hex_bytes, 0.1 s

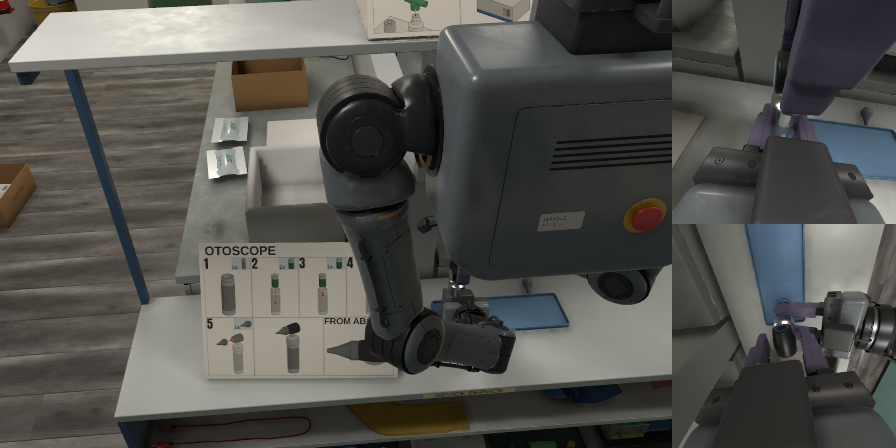R 254 920 961, 0 100 0, 14 0 -99, 45. L 253 998 963, -4 41 91, 100 0 4, 33. Base. Camera 1077, -1 63 78, 100 2 0

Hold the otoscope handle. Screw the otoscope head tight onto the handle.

800800800800800800778800800800800800800FEE800800800
